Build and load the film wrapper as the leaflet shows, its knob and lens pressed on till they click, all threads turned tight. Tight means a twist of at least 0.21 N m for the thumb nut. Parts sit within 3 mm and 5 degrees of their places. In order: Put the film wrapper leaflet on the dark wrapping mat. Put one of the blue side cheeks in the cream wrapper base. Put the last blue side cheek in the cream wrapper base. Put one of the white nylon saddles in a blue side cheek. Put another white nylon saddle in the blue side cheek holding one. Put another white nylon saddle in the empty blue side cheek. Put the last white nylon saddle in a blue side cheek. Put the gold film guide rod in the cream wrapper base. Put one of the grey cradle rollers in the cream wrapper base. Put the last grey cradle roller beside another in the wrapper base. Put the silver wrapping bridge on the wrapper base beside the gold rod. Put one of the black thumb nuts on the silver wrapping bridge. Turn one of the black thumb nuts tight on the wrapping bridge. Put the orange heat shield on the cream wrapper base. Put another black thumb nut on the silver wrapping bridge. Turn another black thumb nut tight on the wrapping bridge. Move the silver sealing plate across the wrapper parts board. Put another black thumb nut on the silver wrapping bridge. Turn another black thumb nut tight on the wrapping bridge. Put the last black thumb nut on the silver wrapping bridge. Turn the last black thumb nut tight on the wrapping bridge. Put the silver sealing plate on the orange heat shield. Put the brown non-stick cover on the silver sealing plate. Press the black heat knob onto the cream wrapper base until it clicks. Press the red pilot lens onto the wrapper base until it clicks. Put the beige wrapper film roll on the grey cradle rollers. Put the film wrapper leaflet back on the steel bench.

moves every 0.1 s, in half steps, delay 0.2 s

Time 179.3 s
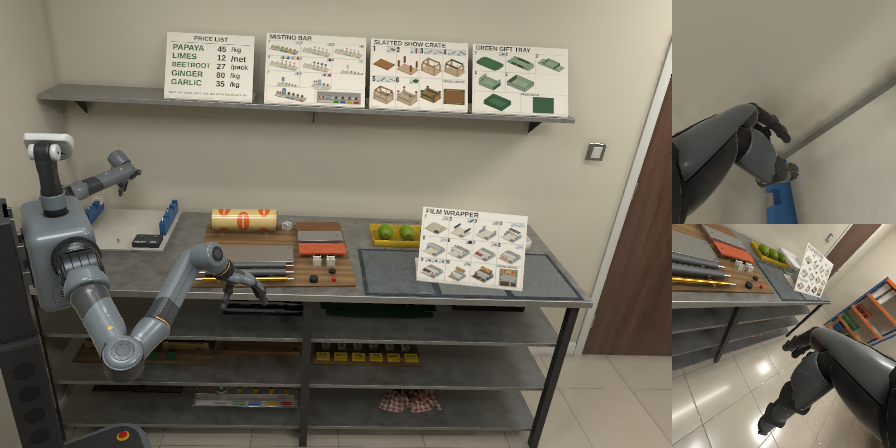C525 R439734594500600500584500554096t517487622i529606623m506607625r482607621e383718503 L266745822479598501519505402019t517478624i526429625m506456575r487460567e251709712

L601498458499510494500
L599498456499508494500
L598498454497508493500
L597500447497510493500
L595498445499510492500
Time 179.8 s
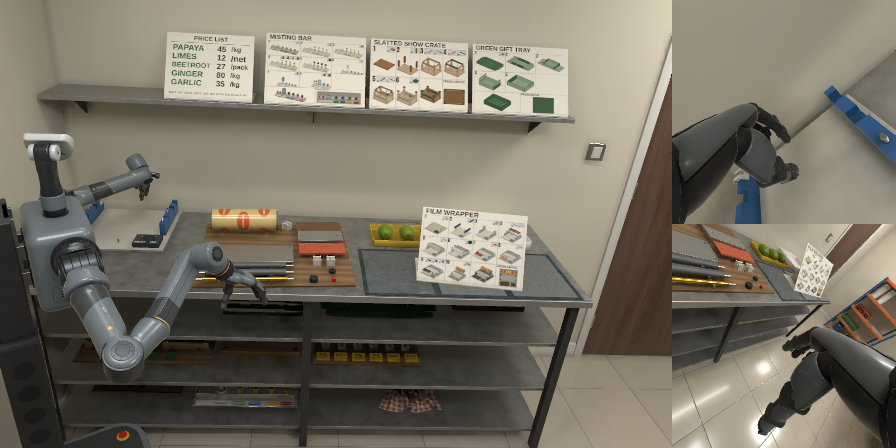C525 R439734594500600500584500554096t517487622i529606623m506607625r482607621e383718503 L294744811484599502511504401019t517478624i526429625m506456575r487460567e253714711

L590498440497510492500
L586498436497510493500e514512500
L586498434497508493500
L583498431497508493500
L579498427497510492500e516514498
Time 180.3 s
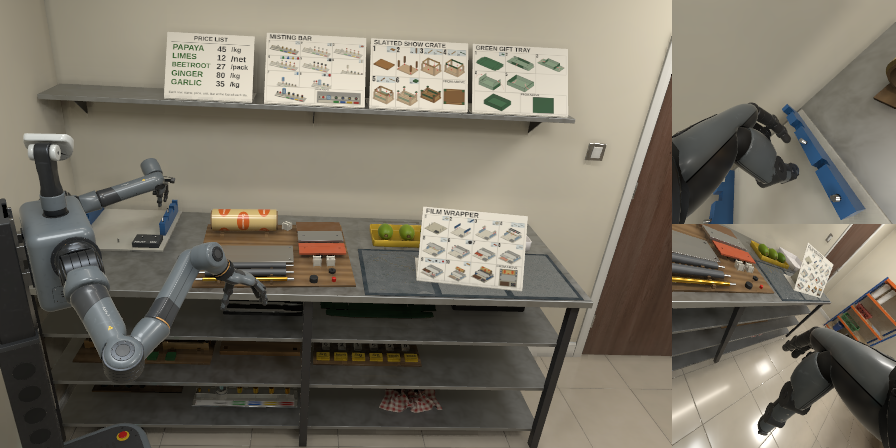C525 R439734594500600500584500554096t517487622i529606623m506607625r482607621e383718503 L319744795491600502502502400019t517478624i526429625m506456575r487460567e257719710

L578498424499510492500e512504502
L569496427499510494500
L560498436497508495500
L548498450497506495500
L531500466499506496500
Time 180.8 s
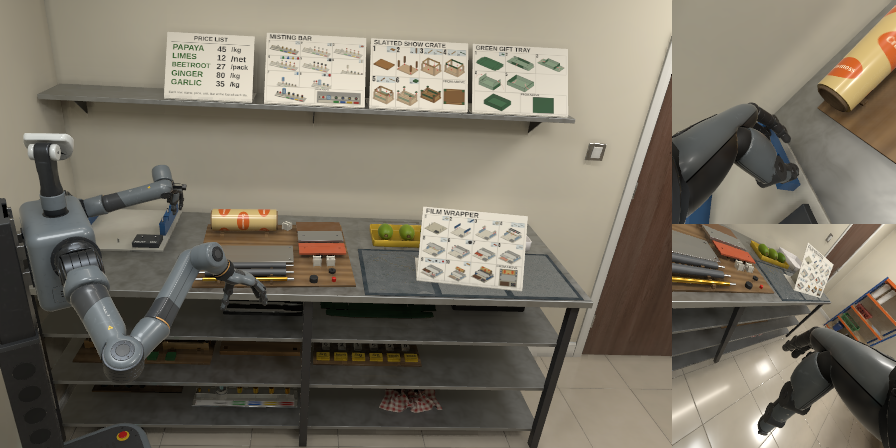C525 R439734594500600500584500554096t517487622i529606623m506607625r482607621e383718503 L340743775497600502494501400019t517478624i526429625m506456575r487460567e261722710

L517500482
L505500493
hold
L500500500
hold
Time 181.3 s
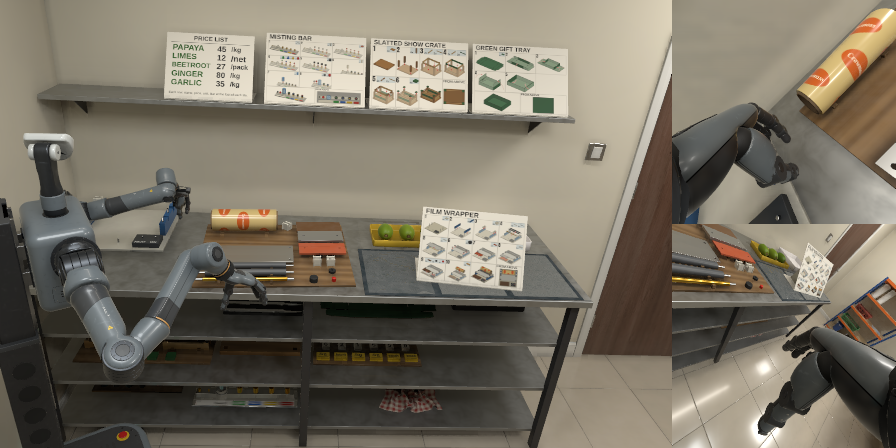C525 R439734594500600500584500554096t517487622i529606623m506607625r482607621e383718503 L348742766500600501490501401019t517478624i526429625m506456575r487460567e264724710

B500500497
B500500487
B500500471
R501500496 L502500498 B500500455
L504498496 B500500443
L504498496 B500500435
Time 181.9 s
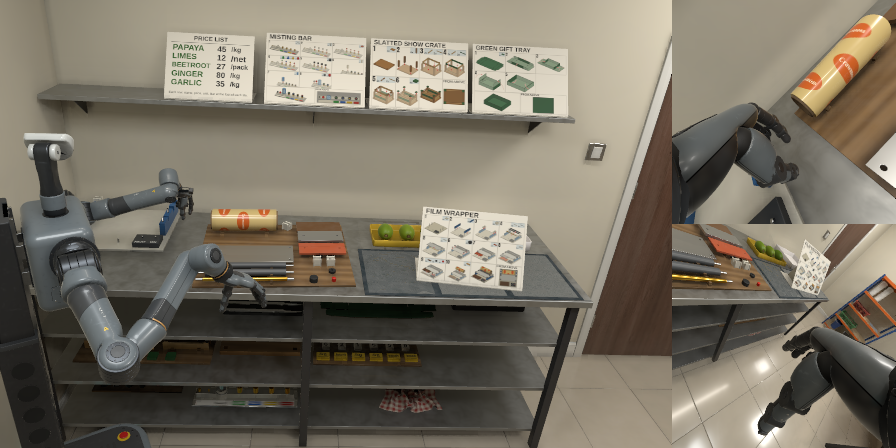C525 R438734590500600500586500551096t517487622i529606623m506607625r482607621e379718500 L354743765500600500486500401019t517478624i526429625m506456575r487460567e269724711

R500500498 B500500430
L500500500 B500500427
B500500427
B500500430
B500500437
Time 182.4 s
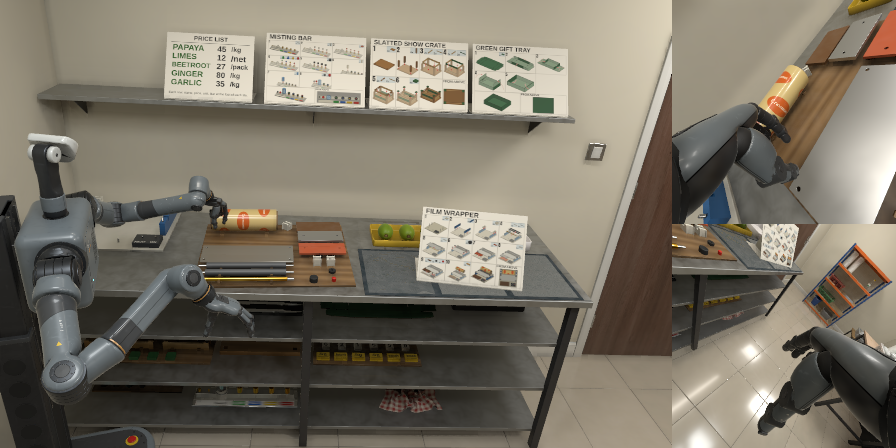C525 R434734554500600500596500529096t517487622i529606623m506607625r482607621e355718483 L395742745500600500463500407019t517478624i526429625m506456575r487460567e299724714

B500500447
B500500460
L497500503 B500500474
B500500488
R501500504 L498500505 B506500498
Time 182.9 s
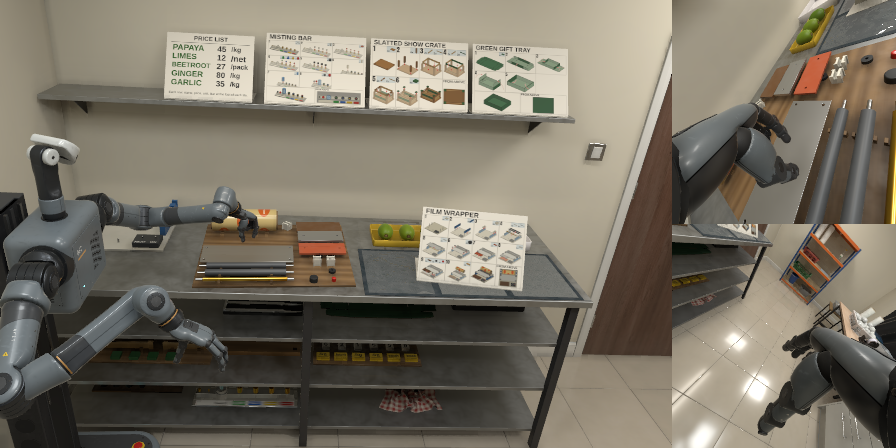C525 R422734524500600500600500507096t517487622i529606623m506607625r482607621e329718472 L426742719500600500443500418019t517478624i526429625m506456575r487460567e326724710

R501500504 B518500501
B531500501
B543500500
B553500499
B559500499
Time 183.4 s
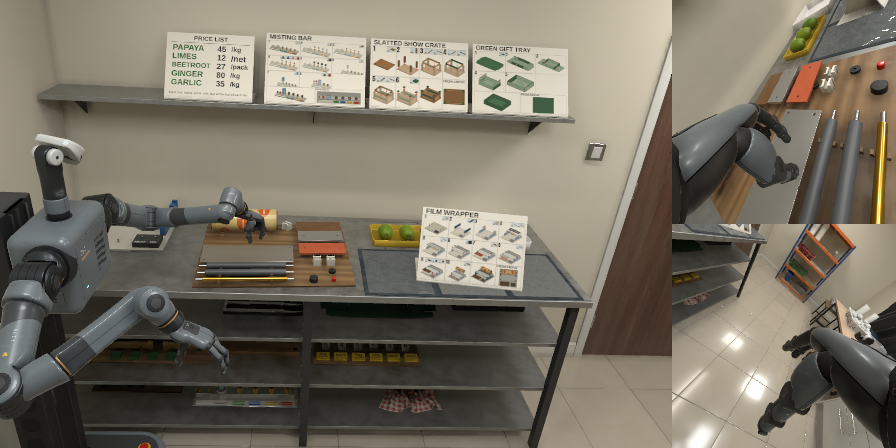C525 R427733523501600500600499505096t517487622i529606623m506607625r482607621e334718472 L434742717501600500441501419019t517478624i526429625m506456575r487460567e335724710

B560500499
B557500499
B551500499
B541500500
B529500500
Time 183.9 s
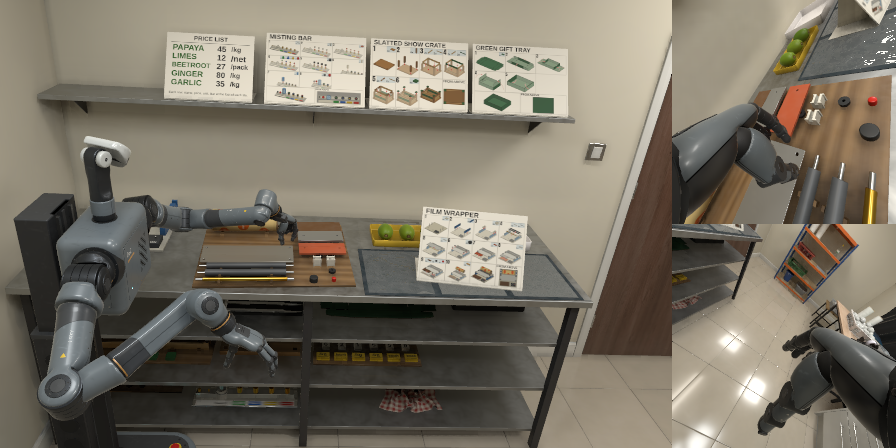C525 R459734524500600500600500505096t517487622i529606623m506607625r482607621e364718473 L466743718500600500441500419019t517478624i526429625m506456575r487460567e365724711

B514500500
hold
hold
hold
L502502499
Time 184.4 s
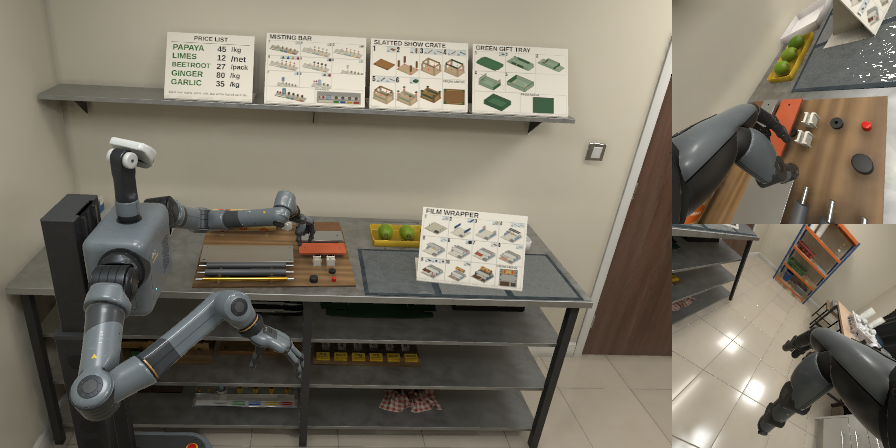C525 R472734524500600500600500505096t517487622i529606623m506607625r482607621e377718474 L480743719500600500441500419019t517478624i526429625m506456575r487460567e379724712

hold
hold
hold
L509502507500494500500
L526510516500488500500
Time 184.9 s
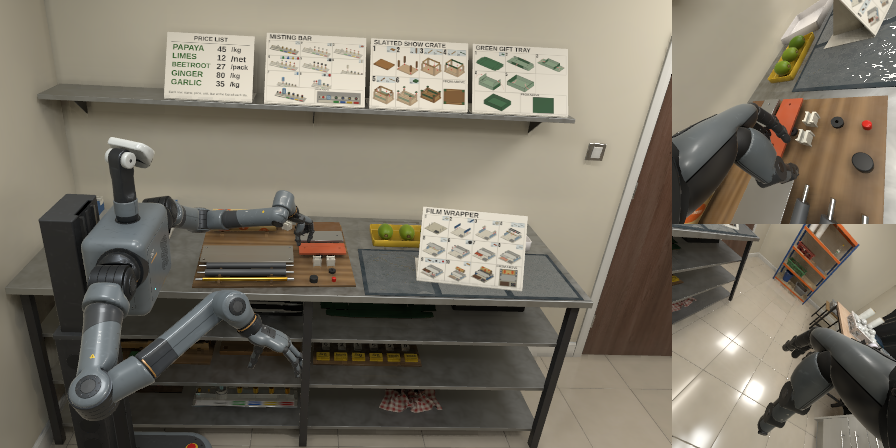C525 R472734524500600500600500505096t517487622i529606623m506607625r482607621e377718474 L479743719500600500441500419019t517478624i526429625m506456575r487460567e378724712

L543518526500478500500
L548522535500468500500
L543522537500458500500
L531520535502450499500
L521518530502444499500
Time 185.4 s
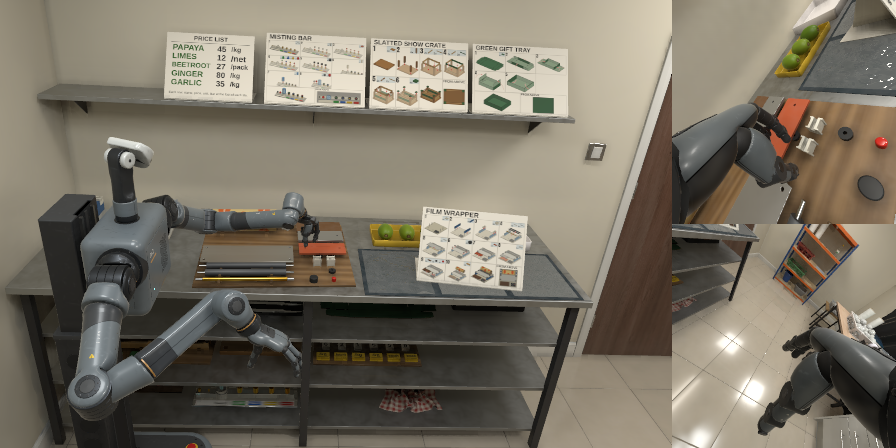C525 R471734524500600500600500505096t517487622i529606623m506607625r482607621e377718474 L487746724500600500455500411019t517478624i526429625m506456575r487460567e388724708

L512516525502444499500
L505514517502446499500
L500514511502450499500
L499520507502458499500
L498524505502468499500
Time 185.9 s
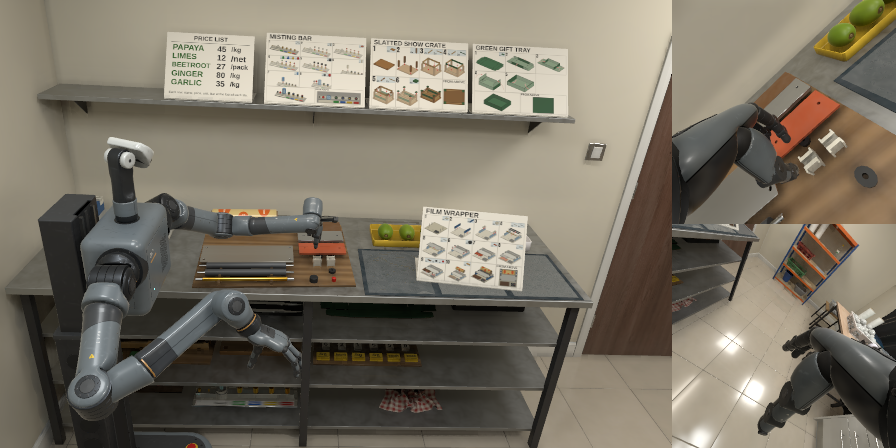C525 R471734524500600500600500505096t517487622i529606623m506607625r482607621e377718474 L492751731500600499503499400019t517478624i526429625m506456575r487460567e404723699

L497526503500482500500
L499522503500492500500
L500514500
hold
hold
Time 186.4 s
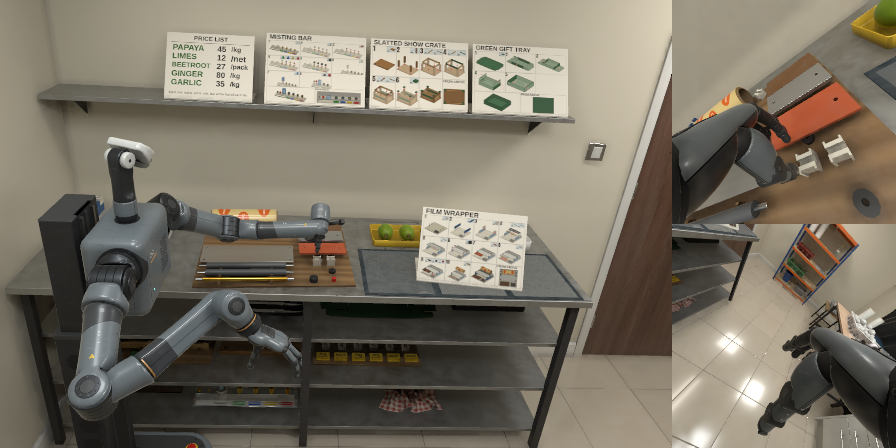C525 R471734524500600500600500505096t517487622i529606623m506607625r482607621e377718474 L492757733500600500528500404019t517478624i526429625m506456575r487460567e410723694

L498500501
hold
hold
hold
L504514499
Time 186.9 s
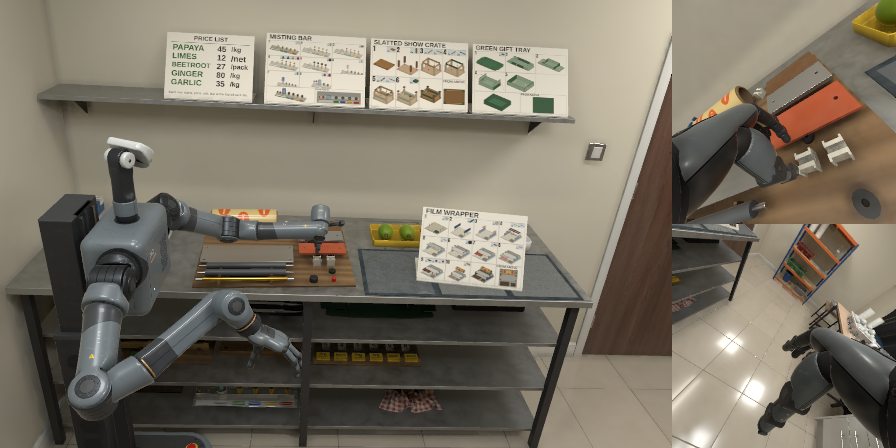C525 R471734524500600500600500505096t517487622i529606623m506607625r482607621e377718474 L492758733500600500528500404019t517478624i526429625m506456575r487460567e410723694

L506530498
L504540499e500504496
L502542499e499506496
L501536502e500506496
L500526500
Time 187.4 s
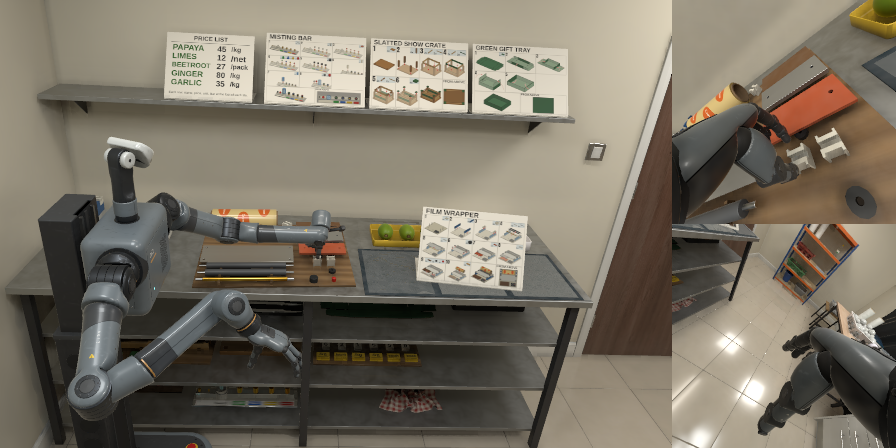C525 R471734524500600500600500505096t517487622i529606623m506607625r482607621e377718474 L493764732500600500528500404019t517478624i526429625m506456575r487460567e410724693

L500514500
hold
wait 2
L500498500500498500500
Lt500496500i500502500
Lt500493500i500505500
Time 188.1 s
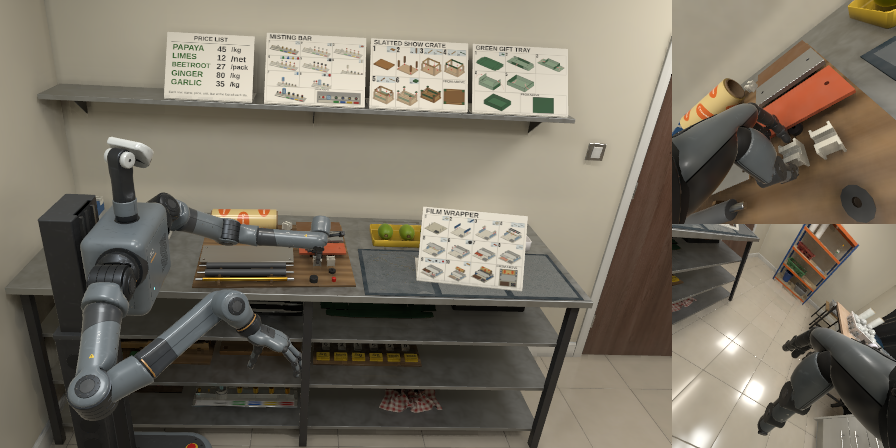C525 R471734524500600500600500505096t517487622i529606623m506607625r482607621e377718474 L493769732500600500528500404019t517478624i526429625m506456575r487460567e410725692

hold
Lt500494500i500505500
Lt500495500i500505500
Lt501494498i500506498
Lt502481494i499518494m500500497r500500498
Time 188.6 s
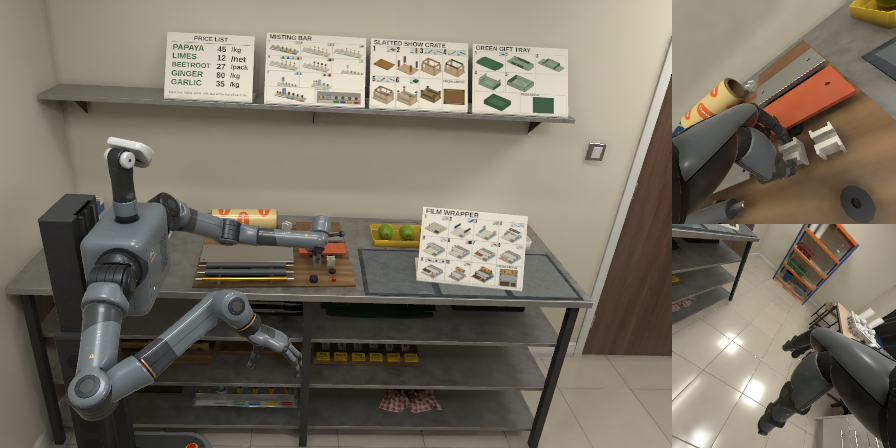C525 R471734524500600500600500505096t517487622i529606623m506607625r482607621e377718474 L493769732500600500529500404011t517472624i525433625m506456575r487460567e410725692

Lt504470487i498528487r500500497
Lt504468486i497530486m500500497
Lt506468487i497531486m500500497r500500497
Lt508470487i497532485m500500497r500500497
Lm500500497
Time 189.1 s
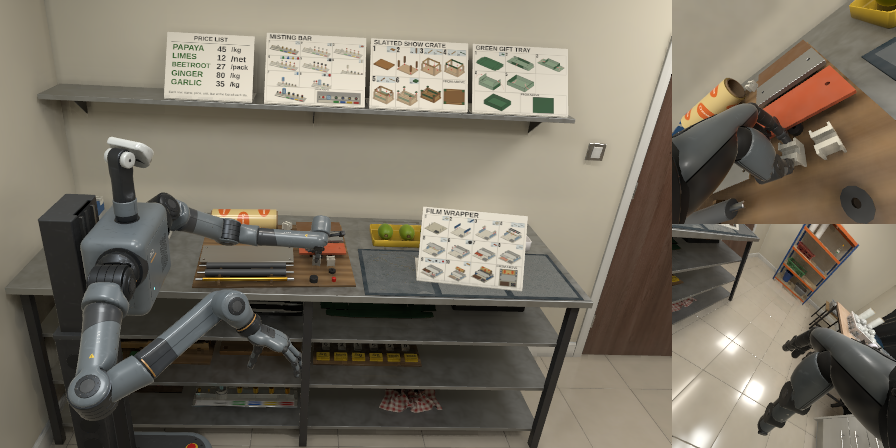C525 R471734524500600500600500505096t517487622i529606623m506607625r482607621e377718474 L493769732500600500529500404006t513468623i525435624m506456572r487460564e410725692

Lt510470487m500500497r500500497
hold
Lt511470487m500500497r500500497e502510488
Le507520474
Le508522467
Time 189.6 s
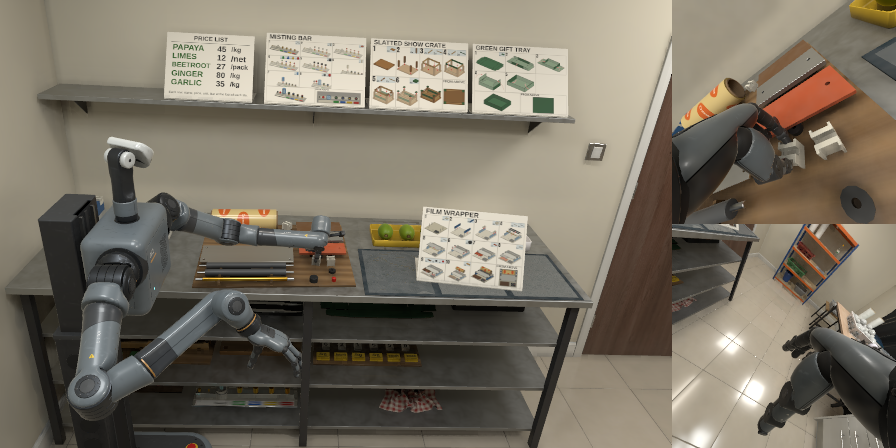C525 R471734524500600500600500505096t517487622i529606623m506607625r482607621e377718474 L493769732500600500529500404006t512468622i525435624m506456567r487460560e410725692

Lt511470487m500499498r500499499e510518466
Le510516466
hold
Lt510469487r500499499
hold
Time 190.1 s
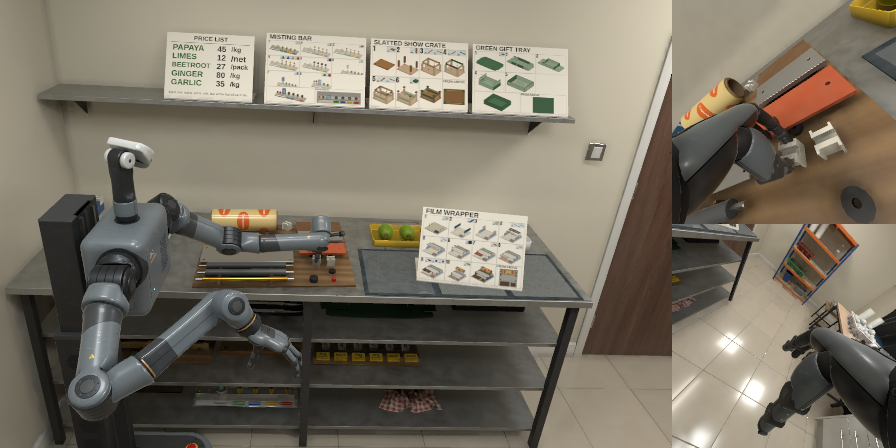C525 R471734524500600500600500505096t517487622i529606623m506607625r482607621e377718474 L493769732500600499529499404007t514469623i525435624m506455564r487459558e413730684

hold
L500482500
L500460500
L500436500
L498418501
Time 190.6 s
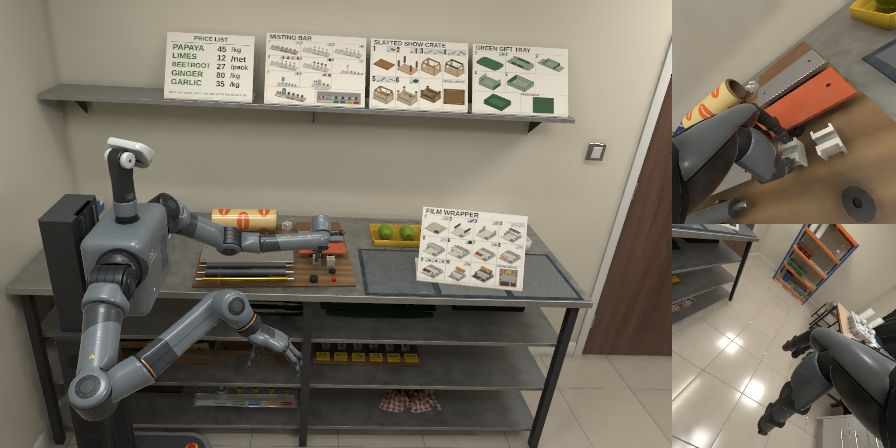C525 R471734524500600500600500505096t517487622i529606623m506607625r482607621e377718474 L493766732500600500529500404007t516469623i525435624m506455564r487458557e413730683

L494398511
L484394526500502500500
L464418555
L446450586500504500500
L436478603
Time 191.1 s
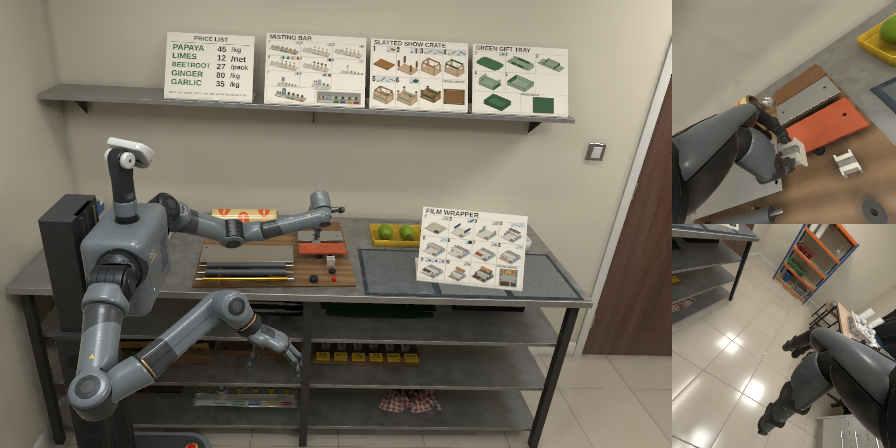C525 R471734524500600500600500505096t517487622i529606623m506607625r482607621e377718474 L490742736501600500528500404007t516469623i525435624m506455564r487458557e415724687

L431494607500504500500
L429500604500504500500
L426500601500504500500
L419500595
L412498591502504499500
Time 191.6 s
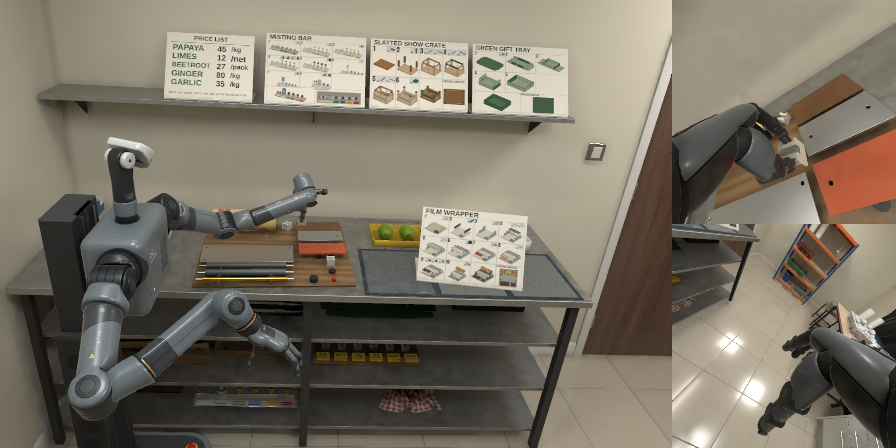C525 R471734524500600500600500505096t517487622i529606623m506607625r482607621e377718474 L473738764500600499525499403007t516469623i525435624m506455564r487458557e404722700

L407498585502504499500
L402498578500504500500
L398500569500504500500
L394500564
L389498557503504501500e423506518
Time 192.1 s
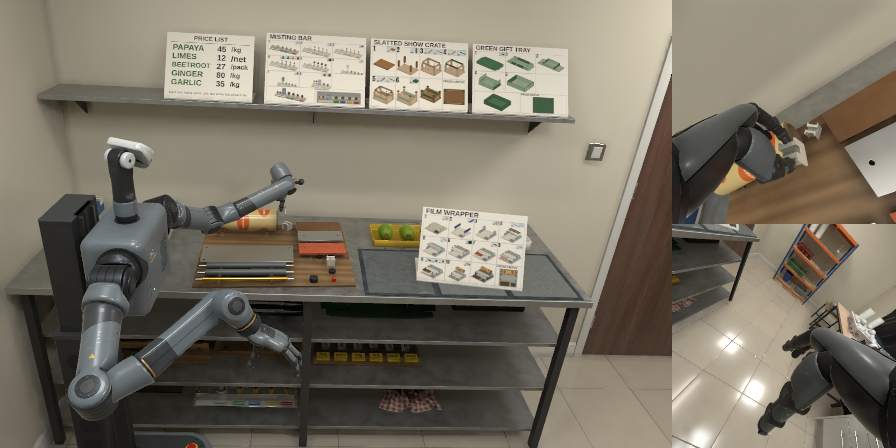C525 R471734524500600500600500505096t517487622i529606623m506607625r482607621e377718474 L448738788501600499521499402007t516469623i525435624m506455564r487458557e389722709

L384498549
L380498539500504500500
L379498531500504500500
L377500521501504502500
L375500511
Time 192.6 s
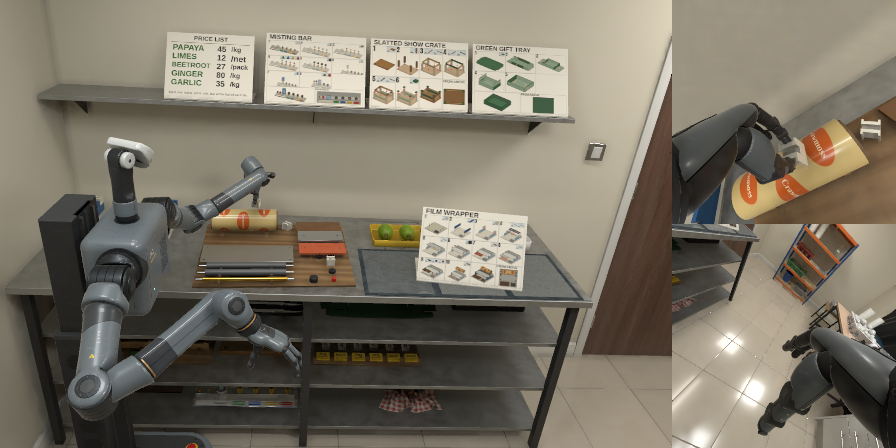C525 R471734524500600500600500505096t517487622i529606623m506607625r482607621e377718474 L417738802501600500518499402007t516469623i525435624m506455564r487458557e369724713

L376500502500504500500e424518483
L376500491e424520477
L376500481500504500500e427522469
L379500471499504503500
L381500461499504503500
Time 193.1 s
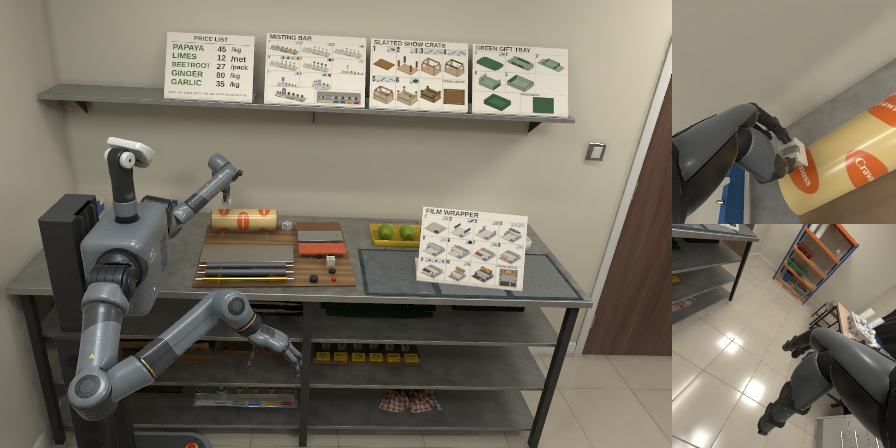C525 R471734524500600500600500505096t517487622i529606623m506607625r482607621e377718474 L383738804501600500514500401007t516469623i525435624m506455564r487458557e349730709

L385500454498504501500
L389500448500504500500
L391498442500504500500t510469487r500499500
L397500436498504501500
L405500435e451514442
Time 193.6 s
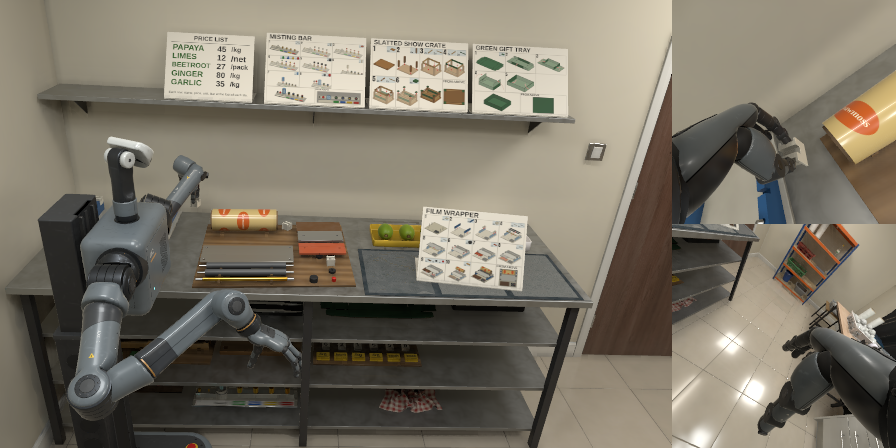C525 R471734524500600500600500505096t517487622i529606623m506607625r482607621e377718474 L351738792500600501510501401008t516469623i525435624m506455564r487458557e332737696

L419500444498502501500
L435500455498504501500
L455500468t505468486
L472502479
L487502490
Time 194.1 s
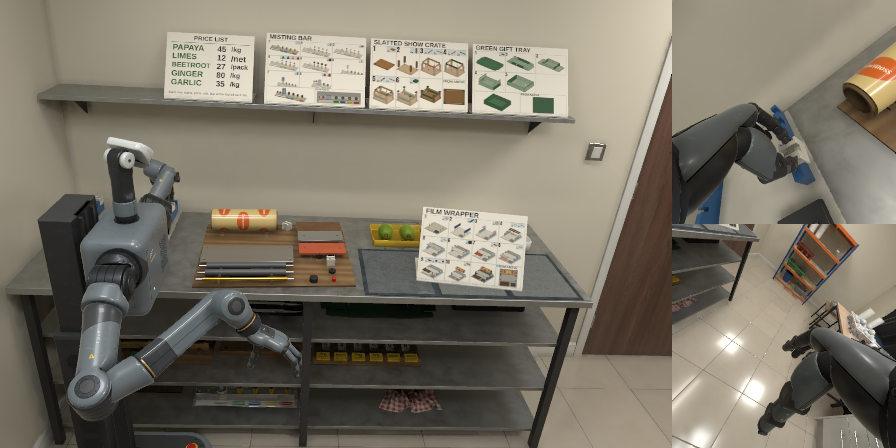C525 R471734524500600500600500505096t517487622i529606623m506607625r482607621e377718474 L328738777500600500507500400008t520470623i525435625m506455564r486457557e320741681

L497500497
hold
hold
hold
B497500500
B487500500
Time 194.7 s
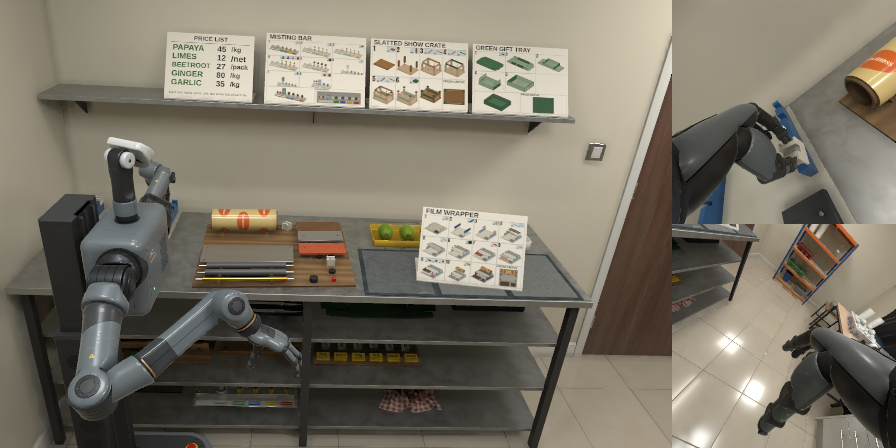C525 R471734524500600500600500505096t517487622i529606623m506607625r482607621e377718474 L325738775500600500507500400008t518470623i525435625m506455564r486457557e319742679

B472500500
B459500501
B449500501
B443500501
B441500500
